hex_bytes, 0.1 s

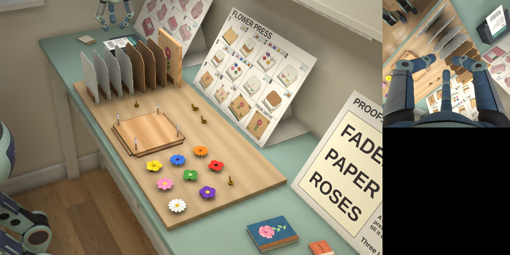R -215 551 1275, -6 98 17, 66 -9 75, 34, tips 0 -32 147, 18 11 147, -18 11 147. Base. Camera 1632, 2 59 81, 100 -3 0

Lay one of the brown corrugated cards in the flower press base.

7F283A8257EA81D8E0DA880083A8007D87E58018277E9801800800800
